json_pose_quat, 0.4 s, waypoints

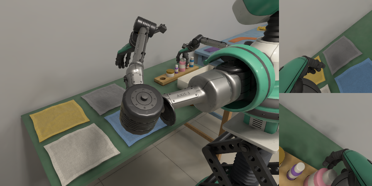R 689 -341 89, 1 0 -100, 100 -9 1, 66, tips 15 6 124, 24 87 126, 6 87 126, -10 41 64, -21 39 58. L 427 289 331, 0 0 -100, -100 0 0, 96, tips 15 12 123, 21 -106 124, 4 -106 125, -13 -107 122, -28 -104 102. Base. Camera -214 737 694, 68 -51 -53, -62 -79 -4
{"right": {"position": [0.689, -0.341, 0.089], "rotation": [0.004, 0.738, 0.675, 0.005], "gripper": 0.066, "thumb": [0.015, 0.006, 0.124], "index": [0.024, 0.087, 0.126], "middle": [0.006, 0.087, 0.126], "ring": [-0.010, 0.041, 0.064], "little": [-0.021, 0.039, 0.058]}, "left": {"position": [0.427, 0.289, 0.331], "rotation": [0.002, -0.707, 0.707, 0.001], "gripper": 0.096, "thumb": [0.015, 0.012, 0.123], "index": [0.021, -0.106, 0.124], "middle": [0.004, -0.106, 0.125], "ring": [-0.013, -0.107, 0.122], "little": [-0.028, -0.104, 0.102]}, "base": [0.000, 0.000, 0.000]}

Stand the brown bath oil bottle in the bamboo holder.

{"right": {"position": [0.689, -0.341, 0.104], "ring": [-0.010, 0.040, 0.066], "little": [-0.021, 0.039, 0.060]}}
